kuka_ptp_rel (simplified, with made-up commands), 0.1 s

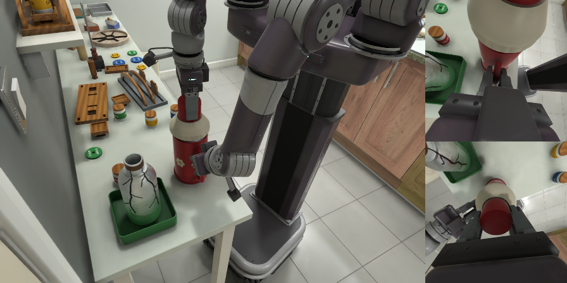R joints -19 21 43 102 0 15 -132, 359 -87 1052, -1 0 -100, -48 -88 0, 60. L joints -8 58 54 54 69 50 -162, 381 -13 925, -21 -69 -69, -96 29 0, 18. Torso joints 918. Base. Camera 718 369 1454, -52 -53 -67, -74 67 4

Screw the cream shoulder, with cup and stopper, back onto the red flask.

R: PTP_REL {A1 0.04, A2 0.40, A3 0.21, A4 -0.21, A5 0.02, A6 -0.40, A7 -0.07}
R: GRIP(50.2)
L: GRIP(0.4)
